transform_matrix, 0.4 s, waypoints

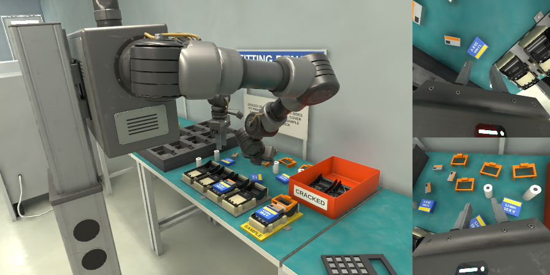R 543 3 72, 64 37 -68, 50 -86 0, 43. L 476 211 93, -1 0 -100, -83 -55 0, 41. Base. Camera -121 -793 553, 44 83 -34, 87 -49 -8
right matrix: 0.584 0.503 0.638 0.543 0.342 -0.865 0.368 0.003 0.737 0.003 -0.676 0.072; gripper: 0.043
left matrix: 0.555 -0.832 -0.005 0.476 -0.832 -0.555 0.004 0.211 -0.006 0.002 -1.000 0.093; gripper: 0.041
base: 0.000 0.000 0.000

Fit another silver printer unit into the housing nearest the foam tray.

right matrix: 0.406 0.586 0.702 0.591 0.298 -0.811 0.504 0.007 0.864 0.005 -0.504 0.070
left matrix: 0.897 -0.442 0.005 0.504 -0.442 -0.897 0.000 0.221 0.005 -0.003 -1.000 0.079
